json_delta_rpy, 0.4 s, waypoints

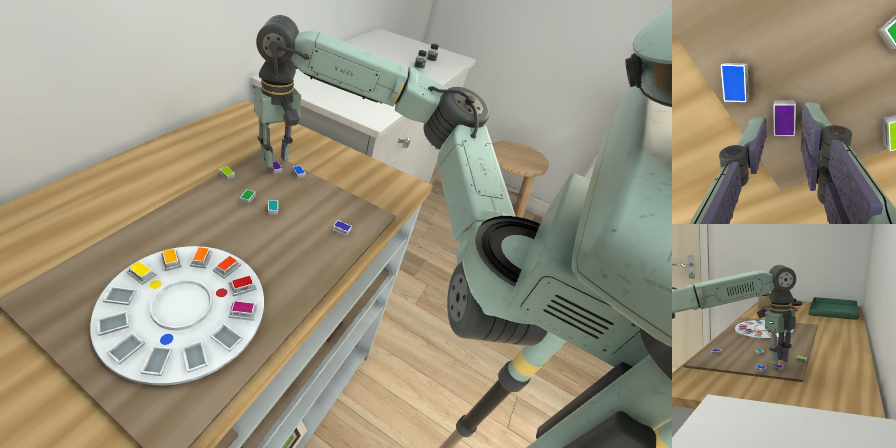R 756 -151 53, 0 0 -100, 46 89 0, 30. Base. Camera 274 431 543, 34 -66 -67, -82 -55 12

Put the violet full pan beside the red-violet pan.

{"arm": {"position": {"x": 0.1, "y": 0.1, "z": -18.6}}, "base": {"forward": -0.3, "left": -0.3, "turn_left": 0.0}}
